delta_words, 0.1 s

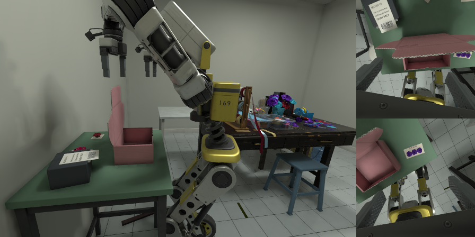R -149 7 932, 0 100 0, 16 0 99, 110. L -246 7 659, 0 100 0, 16 0 99, 110. Base. Camera 1169, 1 26 96, 100 -4 0

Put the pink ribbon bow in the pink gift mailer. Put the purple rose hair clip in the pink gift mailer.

R down 6 cw 2 L left 10 down 6 away 1 cw 1
